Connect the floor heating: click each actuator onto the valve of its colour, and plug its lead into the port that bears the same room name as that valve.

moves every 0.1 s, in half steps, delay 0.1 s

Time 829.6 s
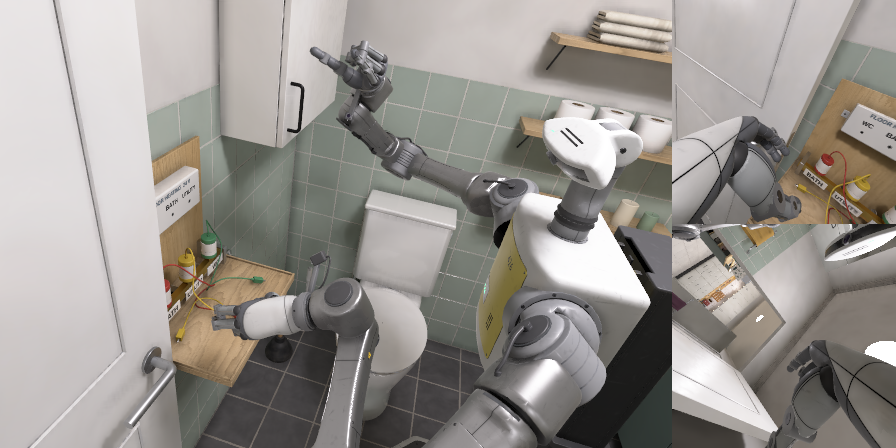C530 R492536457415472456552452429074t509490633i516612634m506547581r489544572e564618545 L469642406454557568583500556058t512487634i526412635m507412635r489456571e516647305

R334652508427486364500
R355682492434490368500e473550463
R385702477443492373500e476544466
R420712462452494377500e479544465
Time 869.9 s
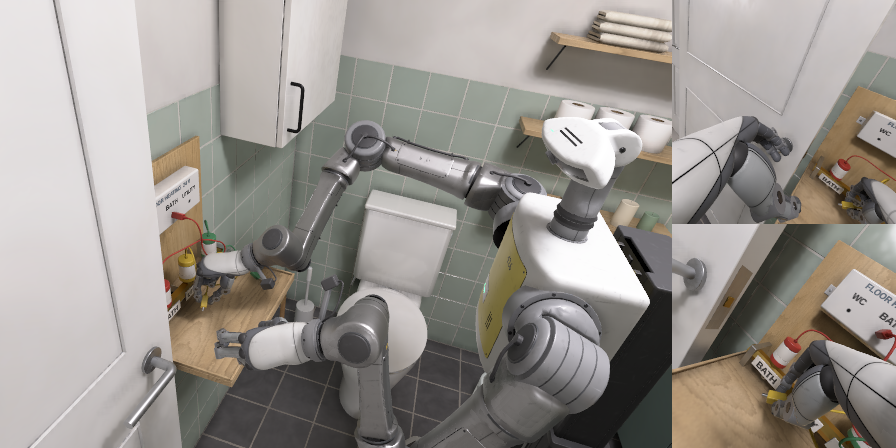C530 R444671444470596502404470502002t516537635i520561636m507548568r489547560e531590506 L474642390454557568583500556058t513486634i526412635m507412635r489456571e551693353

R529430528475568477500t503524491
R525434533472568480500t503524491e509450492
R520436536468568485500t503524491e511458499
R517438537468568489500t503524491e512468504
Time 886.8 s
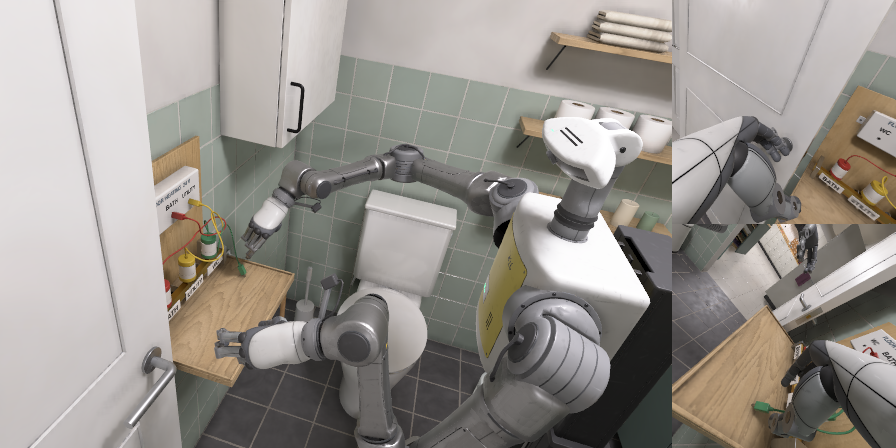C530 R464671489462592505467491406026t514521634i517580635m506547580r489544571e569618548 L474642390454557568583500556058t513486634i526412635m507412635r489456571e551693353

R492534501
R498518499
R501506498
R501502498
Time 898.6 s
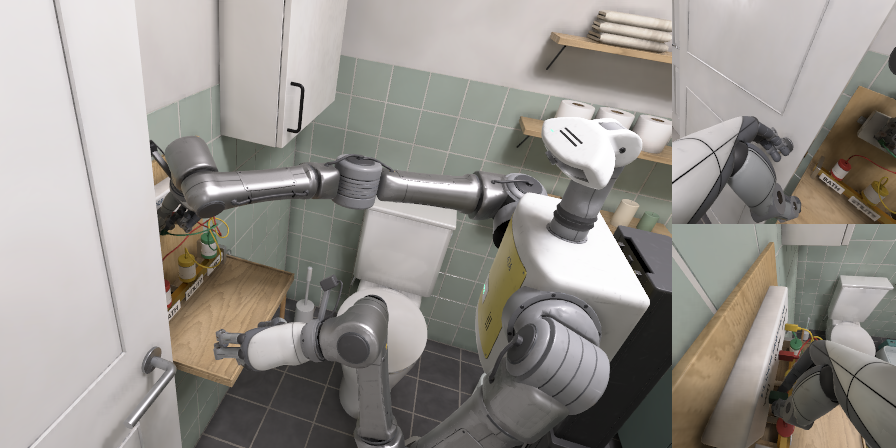C530 R421630447443581487537540584002t516537634i517561636m507549568r489546561e523595460 L473642390454557568583500556058t513486634i526412635m507412635r489456571e551693353

R507498503t500501500i501500500
R505498504t500499500i500501500
hold
R506496502t500500499i500501500
R507496503
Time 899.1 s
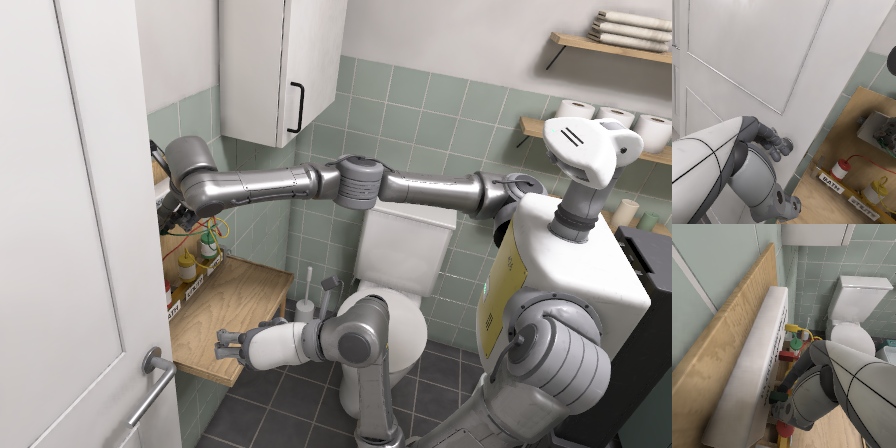C530 R421630447443581487537540584005t516535634i517563636m507549568r489546561e523595459 L474642390454557568583500556058t513486634i526412635m507412635r489456571e551693353

R515492504497498500500t499496499i499505499m500500501
R525486504493494502500t499492500i499509499m500500502r500498505
R540474504493486505500t498490500i499511499m500498507r500499506
R559462506495478509500t498490500i499511500m500499505r500499506e509516623
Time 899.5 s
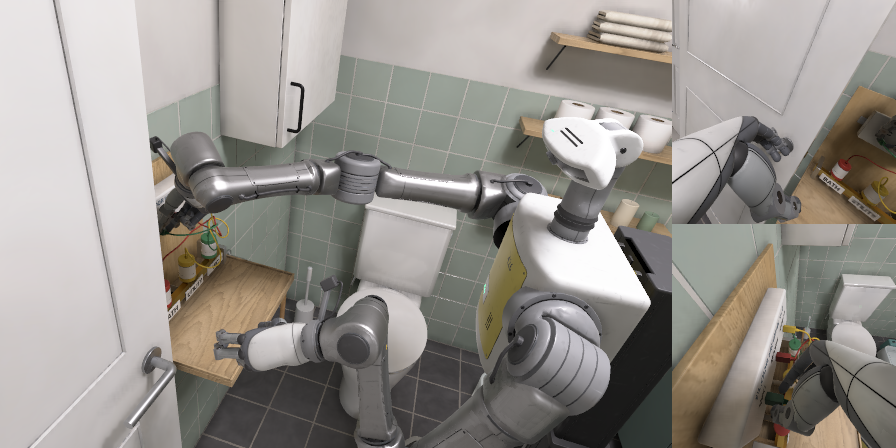C530 R423628447442580484534542584013t515530634i517570635m507549569r489545563e523595466 L474642390454557568583500556058t513486634i526412635m507412635r489456571e551693353

R582456507503472512500i500508500m499499508r500499506e517514629
R605456507516466515500m499500506e527512627
R619464508531462519500i500502500m500500506r500499503
R631486513538460526500m500500502r500500502
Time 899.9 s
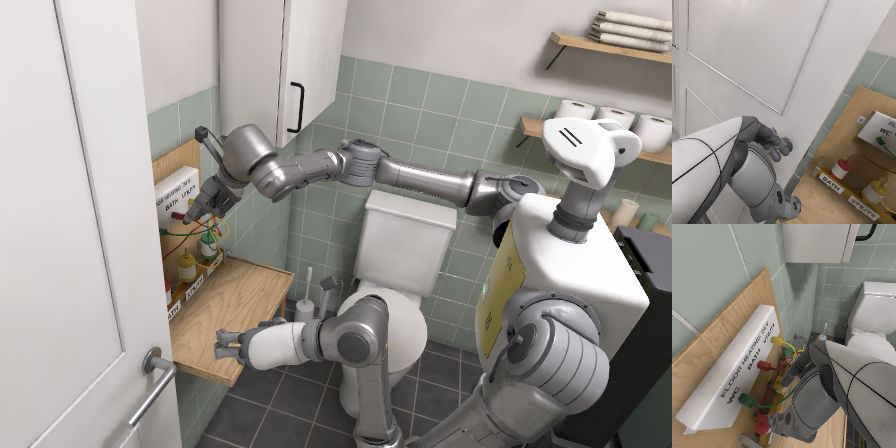C530 R441619448438575477511538592025t514522634i517580635m506547578r489544570e526598493 L474642390454557568583500556058t513486634i526412635m507412635r489456571e550693353

R631510518540458530500m500500501r500500501
R631532523538458533500e556528606 Le500500500
R615540523530464529500e553522591
R587538519521474522500 Le502498501
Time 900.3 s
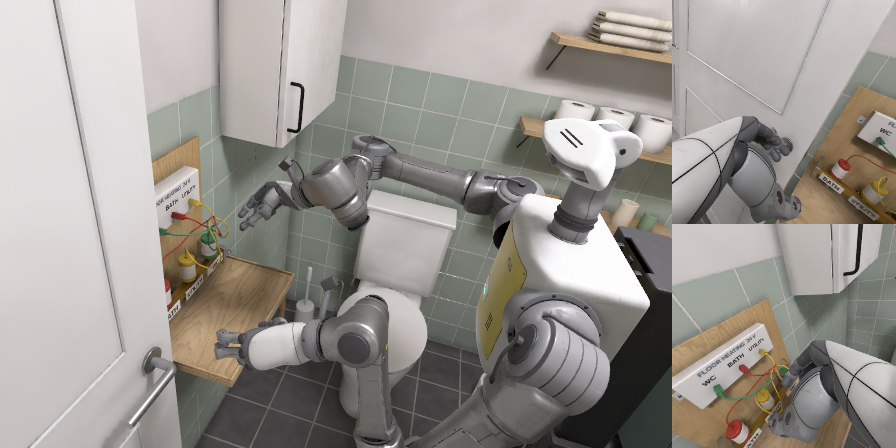C530 R466622452428566477478510597026t514522634i516580635m507547580r489544571e536603515 L474642390454557568583500556058t513486634i526412635m507412635r489456571e550693353

R552526511513484513500
R524512502
hold
hold
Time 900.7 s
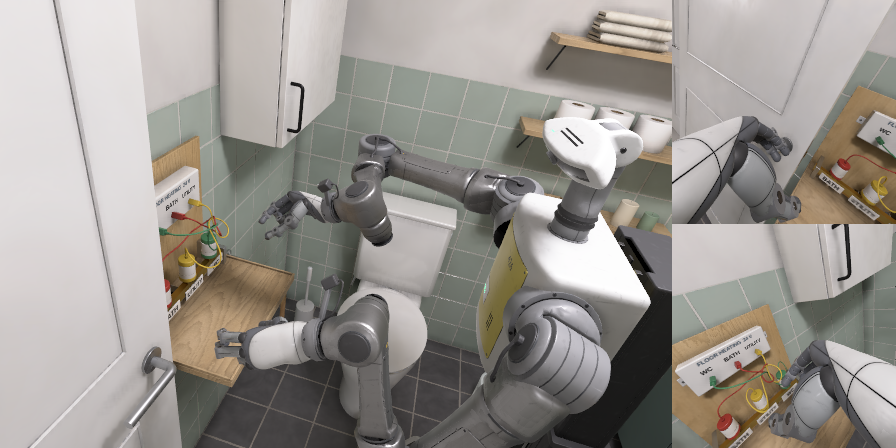C530 R476626454425561475468500595026t514522634i516580635m507547580r489544571e542606525 L474642390454557568583500556058t513486634i526412635m507412635r489456571e550693354

R503498500
hold
hold
hold
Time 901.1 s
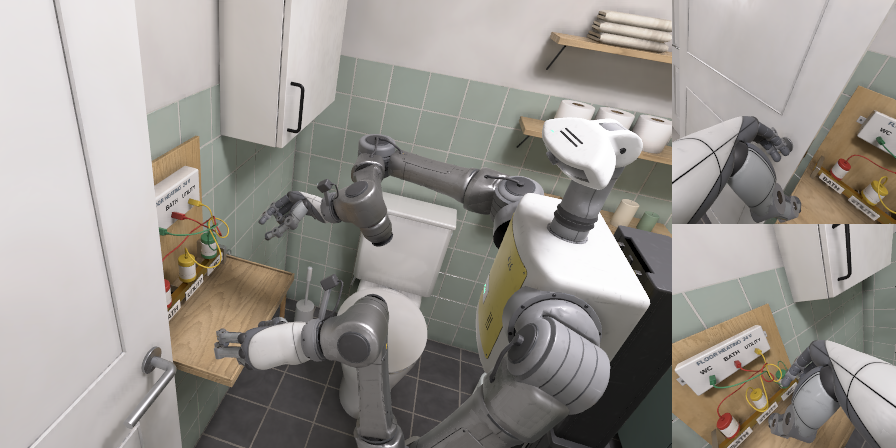C530 R476626454425562475468500595026t514522634i516580635m507547580r489544571e542606525 L474642390454557568583500556058t513486634i526412635m507412635r489456571e550693354

hold
hold
R501498498
hold
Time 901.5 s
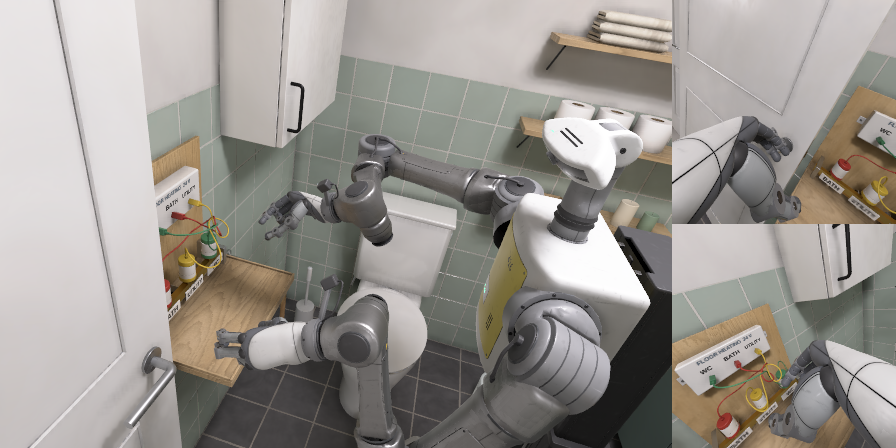C530 R476626454425562475469500595026t514522634i516580635m507547580r489544571e542606525 L474642390454557568583500556058t513486634i526412635m507412635r489456571e550693354

R501498498
hold
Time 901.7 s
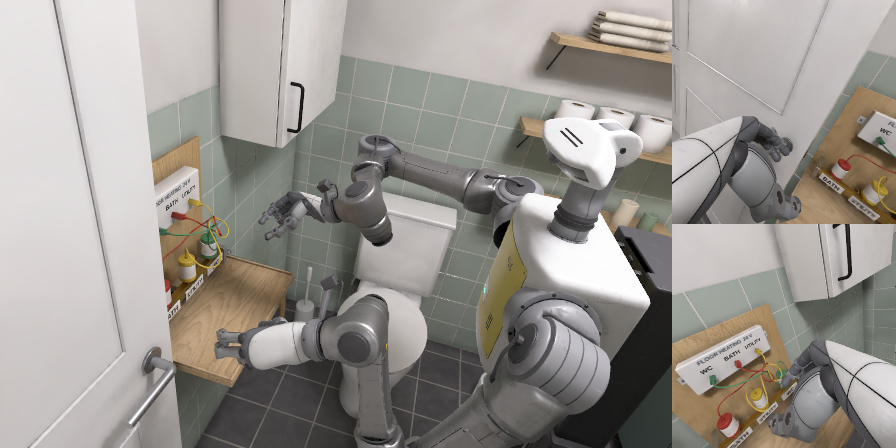C530 R475626454425562475468500595026t514522634i516580635m507547580r489544571e542606525 L474642390454557568583500556058t513486634i526412635m507412635r489456571e550693354

hold
hold
hold
hold
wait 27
done
